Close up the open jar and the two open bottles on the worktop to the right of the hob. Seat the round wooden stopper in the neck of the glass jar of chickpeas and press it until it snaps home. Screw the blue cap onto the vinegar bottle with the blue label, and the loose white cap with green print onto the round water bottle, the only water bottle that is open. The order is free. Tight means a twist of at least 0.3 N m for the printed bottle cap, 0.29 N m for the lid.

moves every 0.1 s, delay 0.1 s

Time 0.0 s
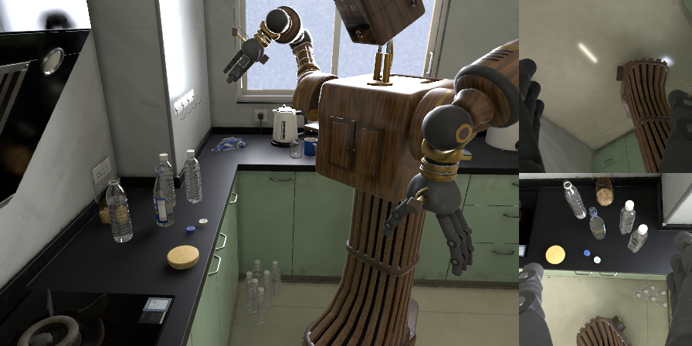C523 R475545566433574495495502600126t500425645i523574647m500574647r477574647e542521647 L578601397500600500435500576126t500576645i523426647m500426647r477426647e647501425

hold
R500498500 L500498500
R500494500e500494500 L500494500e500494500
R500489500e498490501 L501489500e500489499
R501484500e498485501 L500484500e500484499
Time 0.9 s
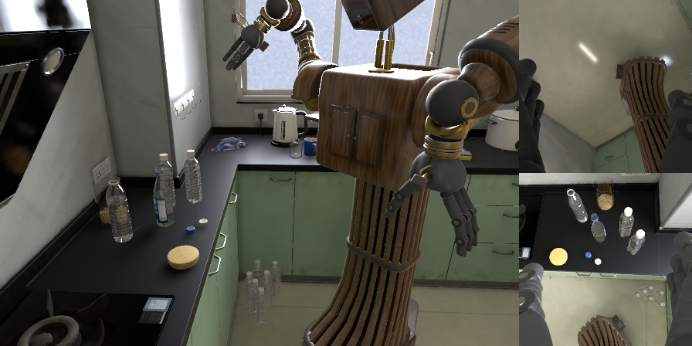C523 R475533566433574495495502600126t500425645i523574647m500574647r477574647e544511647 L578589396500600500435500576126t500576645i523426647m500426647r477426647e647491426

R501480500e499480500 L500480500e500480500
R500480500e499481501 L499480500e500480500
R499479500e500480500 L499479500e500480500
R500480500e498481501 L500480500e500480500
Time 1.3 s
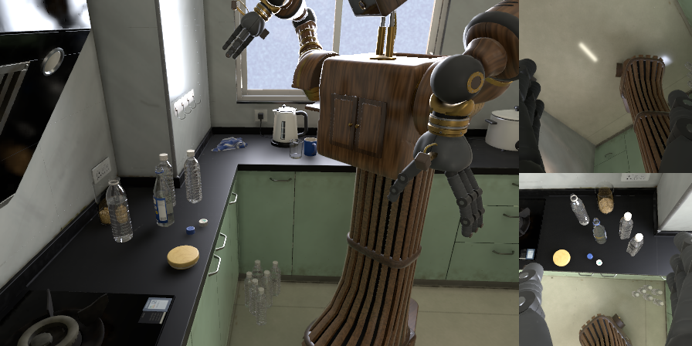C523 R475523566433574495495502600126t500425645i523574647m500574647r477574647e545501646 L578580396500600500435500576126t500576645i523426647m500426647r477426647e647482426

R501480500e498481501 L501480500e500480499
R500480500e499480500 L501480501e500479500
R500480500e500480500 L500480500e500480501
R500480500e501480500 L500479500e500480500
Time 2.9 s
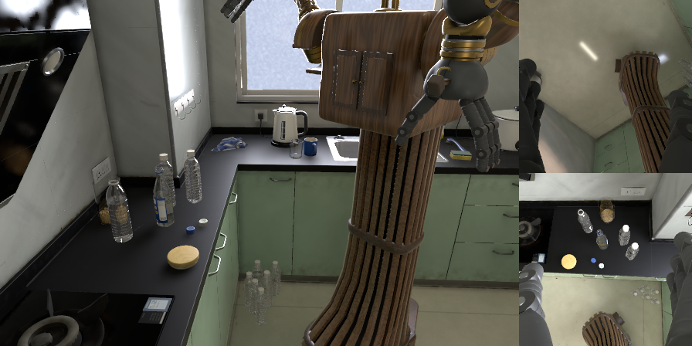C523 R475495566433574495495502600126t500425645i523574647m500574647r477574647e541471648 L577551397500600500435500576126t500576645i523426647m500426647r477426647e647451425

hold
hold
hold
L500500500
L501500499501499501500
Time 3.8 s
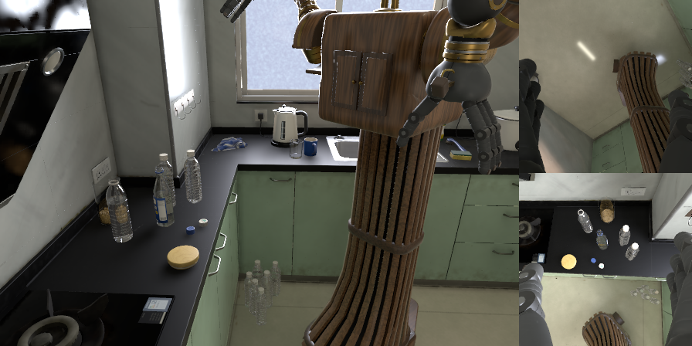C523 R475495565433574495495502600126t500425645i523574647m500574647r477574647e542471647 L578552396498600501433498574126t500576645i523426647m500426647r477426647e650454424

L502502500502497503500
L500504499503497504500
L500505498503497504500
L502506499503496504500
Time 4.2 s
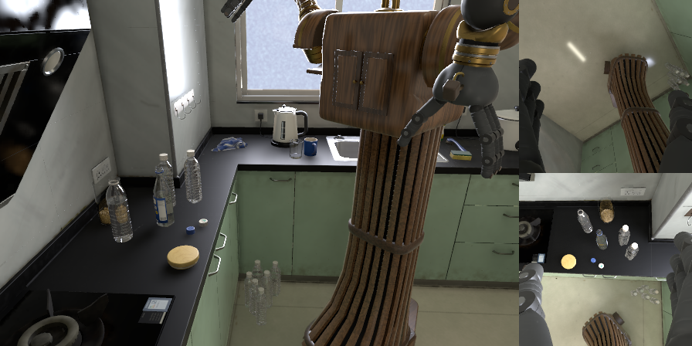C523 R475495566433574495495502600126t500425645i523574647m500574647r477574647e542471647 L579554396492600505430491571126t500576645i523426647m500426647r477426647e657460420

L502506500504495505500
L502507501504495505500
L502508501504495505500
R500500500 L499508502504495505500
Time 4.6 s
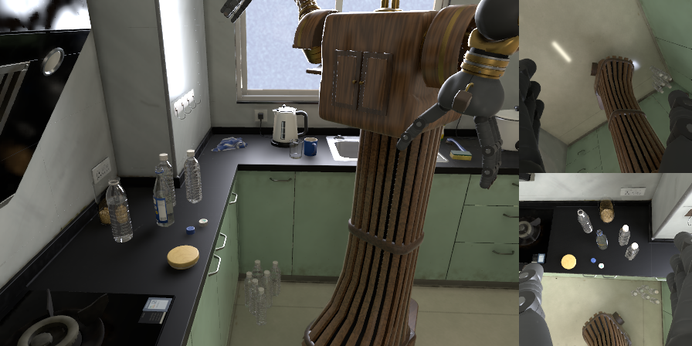C523 R475495566433574495495502600126t500425645i523574647m500574647r477574647e542471647 L579557396485598510426482565126t500576645i523426647m500426647r477426647e666472415

L497509502504495505500
L496509502505496506500
L495509503505496506500
L495509503504495505500
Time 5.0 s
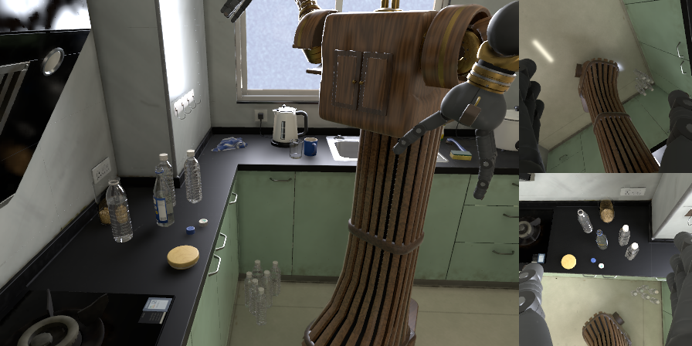C523 R475495566433574495495502600126t500425645i523574647m500574647r477574647e542471647 L578561397475596515424471558126t500576645i523426647m500426647r477426647e674490411

L494510504505495505500
L492509505505495506500
L490508505505495505500
L489508505505496505500e500529498
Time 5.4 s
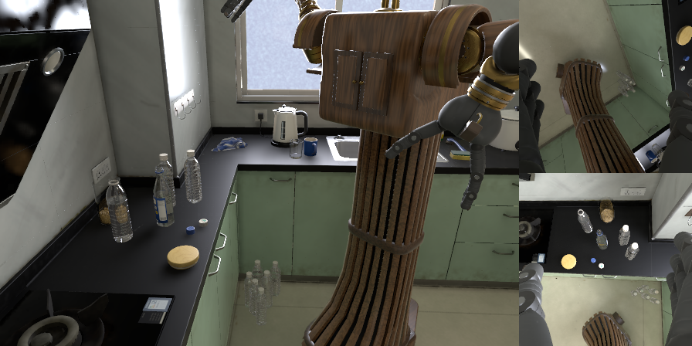C523 R475495566433574495495502600126t500425645i523574647m500574647r477574647e542471647 L575565399466592520423460550126t500576645i523426647m500426647r477426647e678511409

L490508505504496505500e498535499
Re499501500 L489507506504496505500e497538500
L490505506504497504500e496534500
R501500501 L490504506504497504500
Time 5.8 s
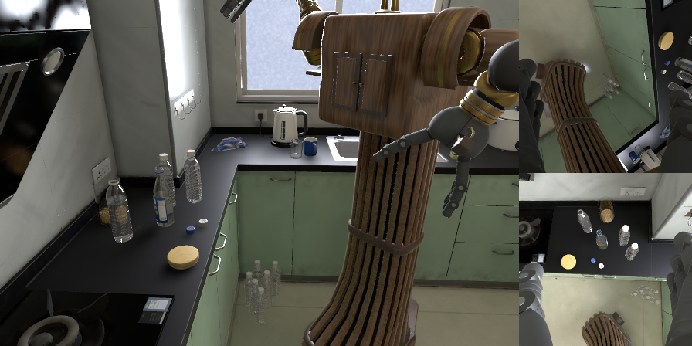C523 R475495566433574495495502600126t500425645i523574647m500574647r477574647e543471647 L569568401458587524423451541126t500576645i523426647m500426647r477426647e677525408

L490505506504497504500
L491503505503497503500
L492503503503498502500
L492503503503498502500
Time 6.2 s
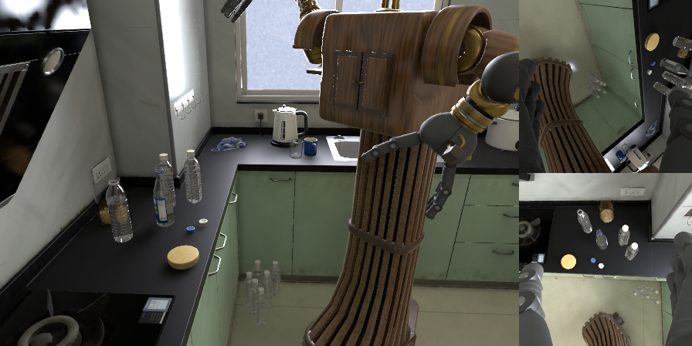C523 R475495566433574495495502600126t500425645i523574647m500574647r477574647e542471647 L565570404452583527424445535126t500576645i523426647m500426647r477426647e675537409

L494502503502498502500
R501499501 L496500503501499502500
L497500503
L498500502
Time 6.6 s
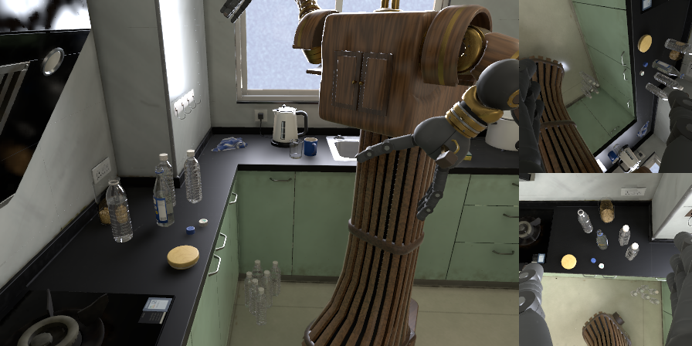C523 R475495565433574495495502600126t500425645i523574647m500574647r477574647e542471647 L562571405448581528425441531126t500576645i523426647m500426647r477426647e673543409

hold
hold
L500500500
hold
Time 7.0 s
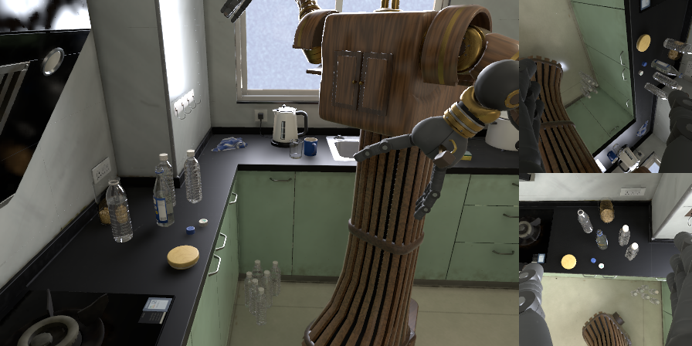C523 R475495566433574495495502600126t500425645i523574647m500574647r477574647e542471647 L561571405448581529426441531126t500576645i523426647m500426647r477426647e672546409

hold
hold
hold
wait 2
R500500499 L501499501
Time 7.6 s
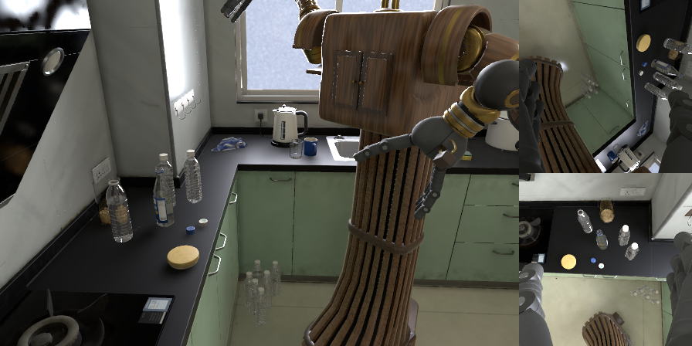C523 R475495566433574495495502600126t500425645i523574647m500574647r477574647e542471647 L561571405448581529426441531126t500576645i523426647m500426647r477426647e672546409

R499502497500498499500 L501499501
R499504494500496498500
R498506490500494497500
R497508486499493495500
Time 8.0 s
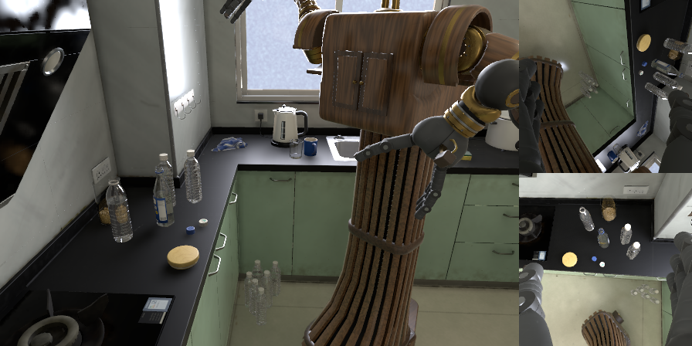C523 R475496564434575493492502600126t500425645i523574647m500574647r477574647e541471647 L562571405448581529426441531126t500576645i523426647m500426647r477426647e672545409

R497509483499491494500 L500500500
R498511481499490494500
R498513479498489493500 L500499501
R497515475497487492500 L500500500
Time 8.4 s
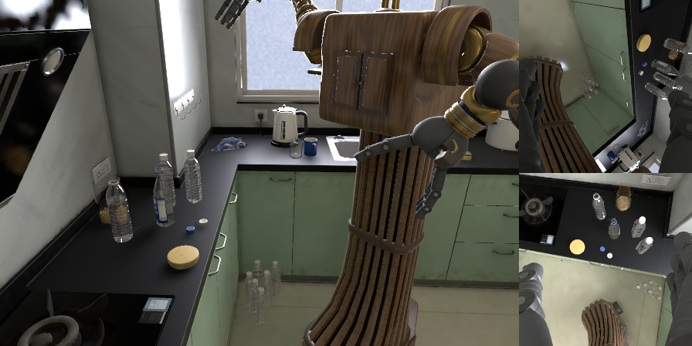C523 R474500556442580484479504598126t500425645i523574647m500574647r477574647e534470645 L562571405448581528426441531126t500576645i523426647m500426647r477426647e672546410

R497517473497485492500
R498518471496485491500
R500518470495485490500 L500499500
R502518469493484490500
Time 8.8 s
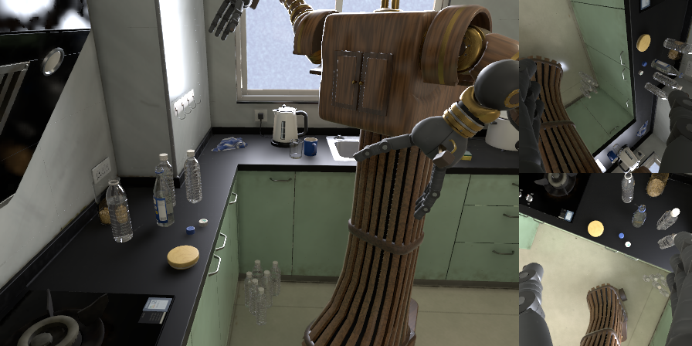C523 R473508544458586470460513591126t500425645i523574647m500574647r477574647e523471643 L561571405448581529426441531126t500576645i523426647m500426647r477426647e672546410

R502519468492484490500 L501500500
R501520467491485489500 L501500500
R500520467489486489500
R500520468487487489500 L500500500
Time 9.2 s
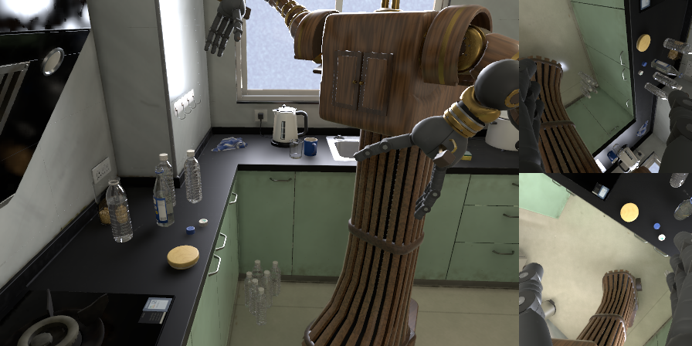C523 R474517529482586452443530576126t500425645i523574647m500574647r477574647e510473639 L562571405448581529426441531126t500576645i523426647m500426647r477426647e672545409

R499519470486489489500
R498519472486491490500
R496520473485493490500
R494520476485496491500
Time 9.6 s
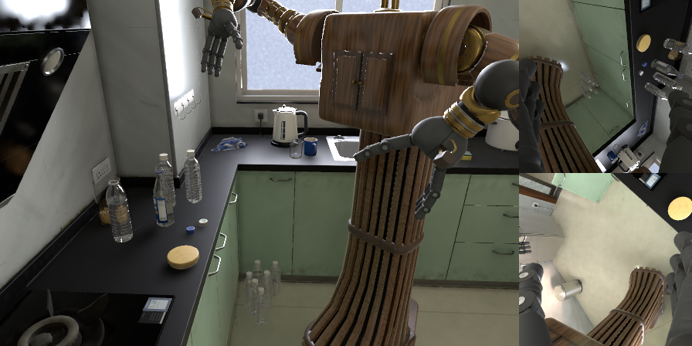C523 R474526515506575435438554557126t500425645i523574647m500574647r477574647e496483635 L561571405448581529425441531126t500576645i523426647m500426647r477426647e672545409

R492521479485499491500
R488524480485501492500
R484527483486503492500
R481529486487506492500 L499500500501500500500
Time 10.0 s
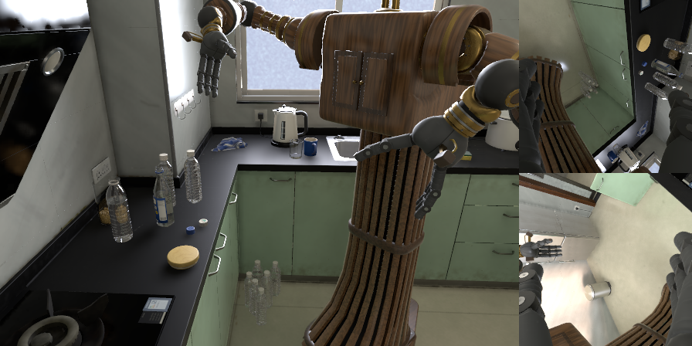C523 R470535505518556419446574540126t500425645i523574647m500574647r477574647e487496633 L562571405448581528426441531126t500576645i523426647m500426647r477426647e673544409

R479530490487510491500
R478528493487515487500e494533502
R477524495487521481500e498526502 L501499501
R474523499489524477500e500523504
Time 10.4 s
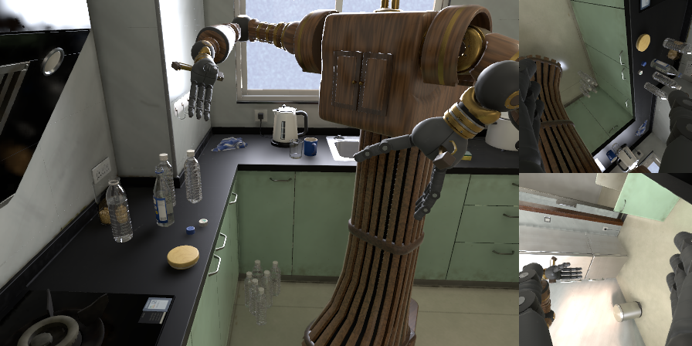C523 R461548500513536407465589529126t500425645i523574647m500574647r477574647e483509632 L561571405448580529426441531126t500576645i523426647m500426647r477426647e672545409

R473527505492525476500e507547508
R473532509495525477500e511547510
R473539514496526476500e511536507
R477544519499524478500e510524505
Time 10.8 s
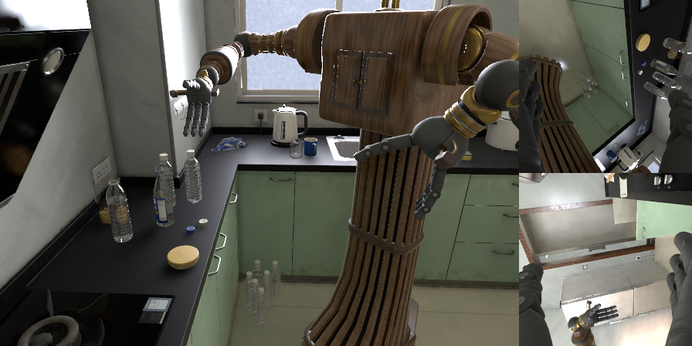C523 R448560501487523404508597522126t500425645i523574647m500574647r477574647e485526635 L562571405448580529426441531126t500576645i523426647m500426647r477426647e672545409

R483546522502522480500e510518505
R489548524504520480500e510516505
R495548526505519481500
R499546527506517482500
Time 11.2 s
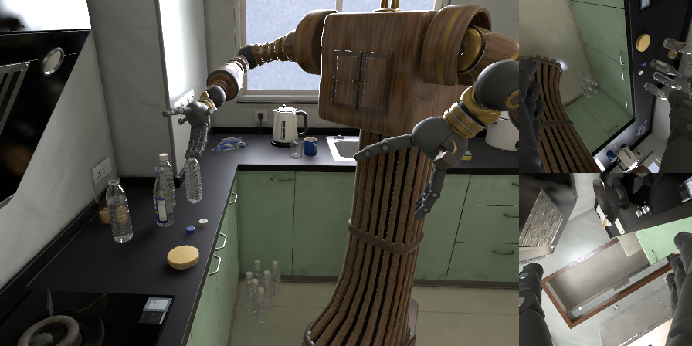C523 R439581510464533413546588514126t500425645i523574647m500574647r477574647e490536638 L562571405448580529425441531126t500576645i523426647m500426647r477426647e673544410

R501543526506515484500
R503541524506513485500
R506536522506511486500
R509530520505509488500
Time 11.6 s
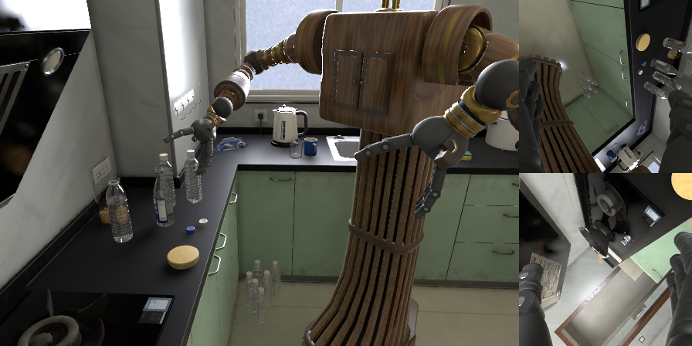C523 R440602522455550426569572507126t500425645i523574647m500574647r477574647e495542640 L562571405448580529426441531126t500576645i523426647m500426647r477426647e672547410

R510525517504507491500
R508519513504506493500
R506514509503504494500
R504508505502502496500
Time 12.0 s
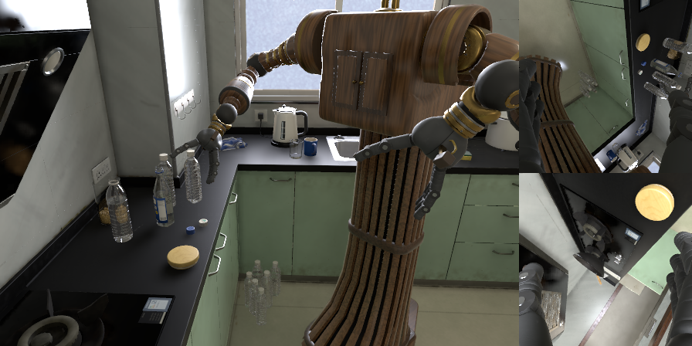C523 R443614530455561435580561502126t500425645i523574647m500574647r477574647e498544641 L562571405448580529426441531126t500576645i523426647m500426647r477426647e672546410

R502504502
R501500501
hold
R500499500
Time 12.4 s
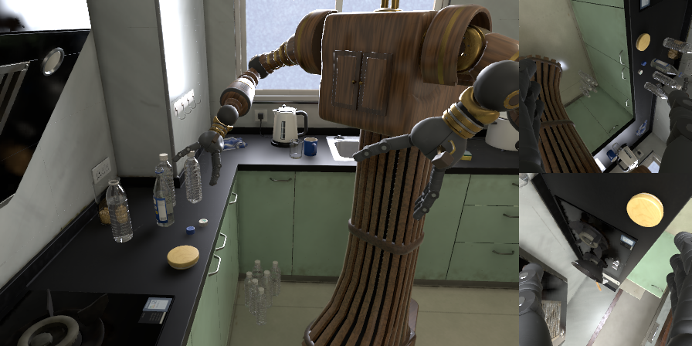C523 R444616532456564437582558501126t500425645i523574647m500574647r477574647e500545642 L561571405448580529426441531126t500576645i523426647m500426647r477426647e672545409

R499500498t500501500i500499500m500499500r500499500 Lt500499500i500501500m500501500r500501500
R499502500501502499500t500509500i500491500m500491500r500491500 L496503501502498501500t500495500i500505500m500505500r500505500
R499507502502505497500t500512500i500488500m500488500r500488500 L489507503505496502500i500505500m500505500r500505500
R499511503503507495500t500511500i500489500m500489500r500489500 L483511504507494502500t500495500i500505500m500505500r500505500
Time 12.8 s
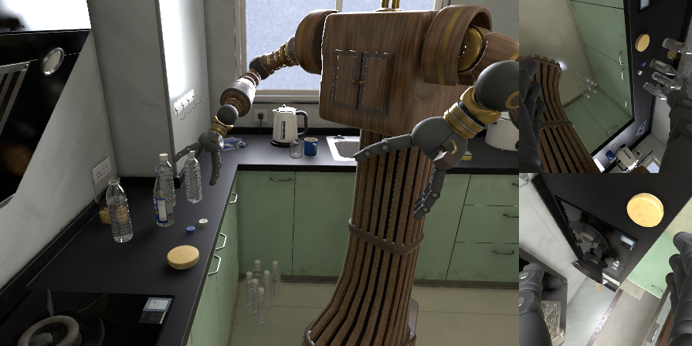C523 R444617532456565438582557501126t500427645i523571647m500571647r477571647e500547642 L561572405447580529426440529126t500574645i523428647m500428647r477428647e672545410

R499514503504508494500t500508499i500490499m500490499r500490499 L477513505509493502500t500496500i500504500m500504500r500504500
R498515502504508494500t500507499i500489499m500489499r500489499 L473515505510493502500t500496500i500505500m500505500r500505500
R497518501505509493500t500506500i500489500m500489500r500489500 L469517505511493502500i500503500m500503500r500503500
R495521500506509490500t500507500i500488500m500488500r500488500 L466517506512492501500t500499500i500499500m500499500r500499500
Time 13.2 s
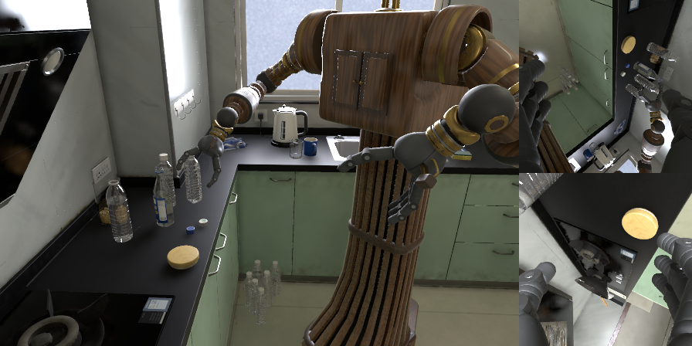C523 R444623533455572447586550494099t500439645i523556647m500556647r477556647e508563638 L551577407442574534426435513116t500568645i523434647m500434647r477434647e659569415

R494522499507510488500t500507500i500487500m500487500r500487500 L464518506512492499500t500494502i500503501m500503501r500503501
R494524499508511487500t500508500i500488500m500488500r500488500 L459519507513492498500t500499500i500501500m500501500r500501500
R493528499509511486500t500509500i500495500m500495500r500495500 L454521508515491498500t500492502i500505501m500505501r500505501
R492531497511511485500t500510499i500495500m500495500r500495500 L451521509515491497500t500502499i500499499m500499499r500499499
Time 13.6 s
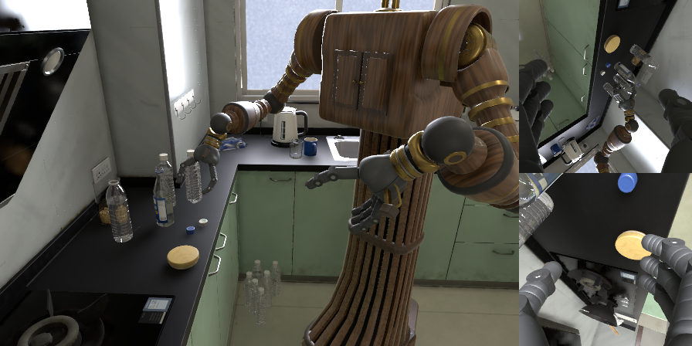C523 R441633533461584462592536485078t500446645i523542646m500542646r477542646e514582625 L535585410437566541425434491110t500565646i523437647m500437647r477437647e635588425

R492532495512512484500t500511500i500496500m500496500r500496500 L449521509514492497500t500498500i500501500m500501500r500501500
R493531495512512484500t500511500 L450520510514492496500t500503498i500498499m500498499r500498499
R493529496512511484500t500503500i500497500m500497500r500497500 L450519510514491496500
R492526498511511485500i500499500m500499500r500499500 L450518511513491496500t500502499
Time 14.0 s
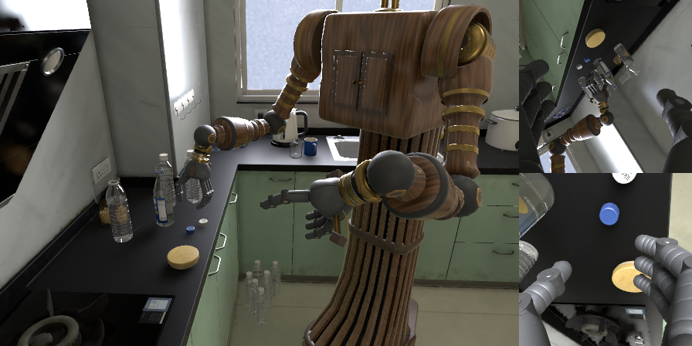C523 R438648531479596482595516473062t500457645i523537647m500537647r477537647e514596600 L512595414435559548424443467108t500564646i523437647m500437647r477437647e610595437

R490524500510510486500t500503500i500498500m500498500r500498500 L451518510512492496500
R491521502507508490500t500515498i500493499m500493499r500493499 L460514508510493497500
R495517503504505494500t500504500i500501500m500501500r500501500 L473510506507495498500
R499510502t500501500i500502500m500502500r500502500 L487505503503497499500
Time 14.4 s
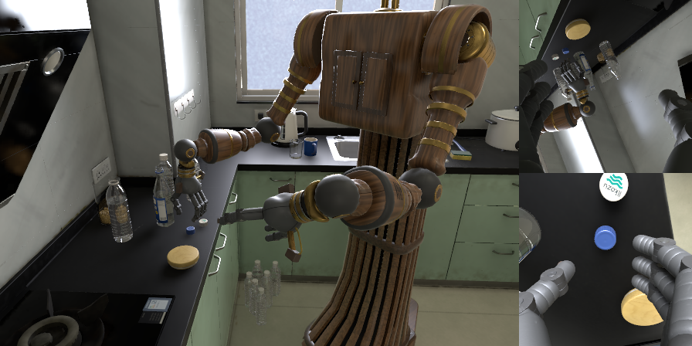C523 R434659531498600498592501460055t500461645i523534646m500534646r477534646e506597582 L491603418432553551427456448111t500565645i523436647m500436647r477436647e592593444

R501502501501500500500
hold
R500499499
hold
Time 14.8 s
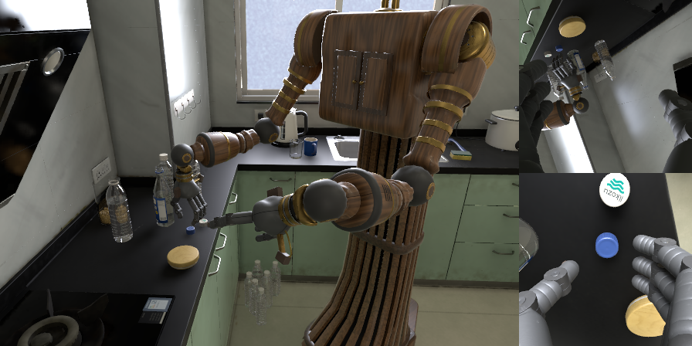C523 R434662532500600500591500459055t500463645i523535646m500535646r477535646e505597579 L487604419432552551428458445111t500565645i523436647m500436647r477436647e590593445

hold
R501499501
R501499499
R500499498 L502499499
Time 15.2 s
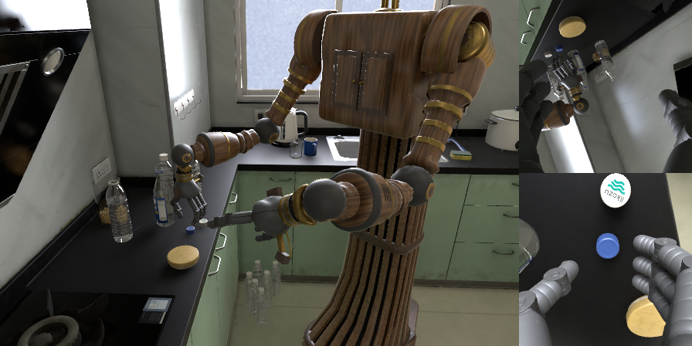C523 R434662532500600500591500459055t500463645i523536646m500536646r477536646e506597579 L487604419432553551427458445111t500565645i523436647m500436647r477436647e590593445

L501500499
hold
hold
R501507501t500505500i500495500m500495500r500495500
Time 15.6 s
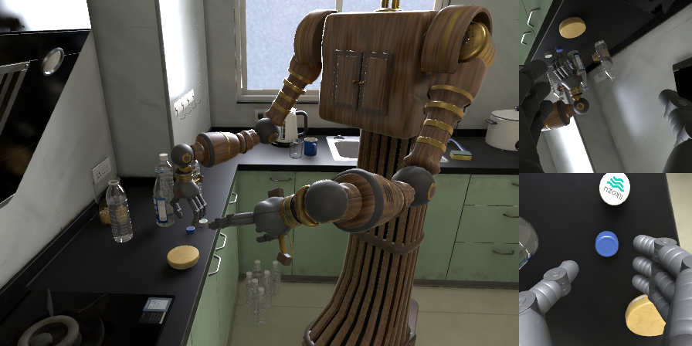C523 R434662531500600500591500459055t500463645i523536646m500536646r477536646e505597579 L488604419431553550428458445111t500565645i523436647m500436647r477436647e590593445

R502516502 L500499501
R502523501t500505500i500495500m500495500r500495500
R501525500t500504499i500498500m500498500r500498500
R500520500t500511497i500495499m500495499r500495499
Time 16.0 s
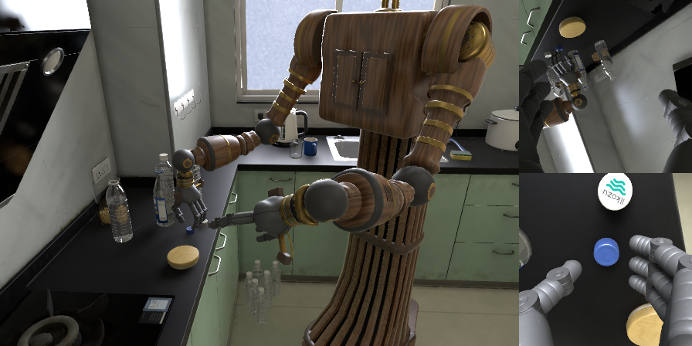C523 R435668532500600500591500459047t500466645i523532646m500532646r477532646e506598577 L488604419431553550428458445111t500565645i523436647m500436647r477436647e590593445

R500512501t500504500i500498500m500498500r500498500
R501506501t500499500i500499500m500499500r500499500
Ri500501501m500501501r500501501
Rt500497501
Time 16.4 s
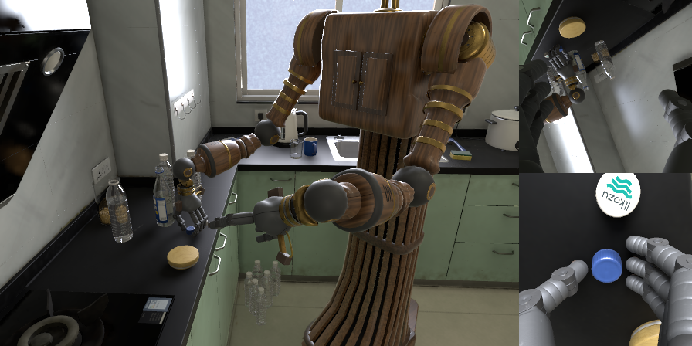C523 R434674532500600500591500459039t500472644i523529646m500529646r477529646e506598575 L488604419432553551428458445111t500565645i523436647m500436647r477436647e590593445

Ri500501500m500501500r500502500
Rt500503501i500496500m500496500r500496500
Rt500505500i500495500m500495500r500495500
hold
